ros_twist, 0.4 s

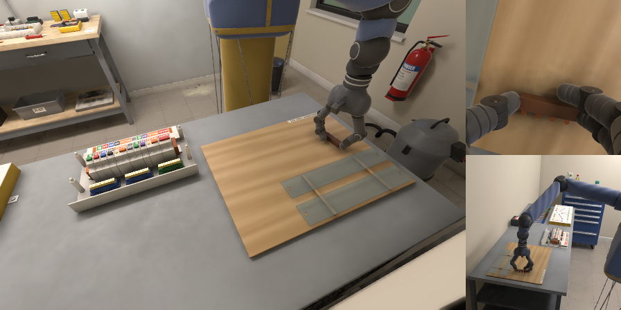R 696 196 893, 1 0 -100, -81 -59 0, 51, tips 0 -37 176, 15 24 176, -15 48 178. Base. Camera 1186 -134 1337, -70 1 -71, 5 100 -3

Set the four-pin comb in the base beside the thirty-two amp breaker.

twist: {linear: {x: 0.000, y: -0.004, z: 0.137}, angular: {x: 0.00, y: 0.00, z: 0.00}}
gripper: {position: 0.041}
thumb: {thumb_x: 0.000, thumb_y: -0.011, thumb_z: 0.003}
index: {index_x: 0.000, index_y: 0.010, index_z: 0.002}
middle: {middle_x: 0.000, middle_y: 0.011, middle_z: 0.003}
cmd_vel: {linear: {x: 0.000, y: 0.000}, angular: {z: 0.000}}
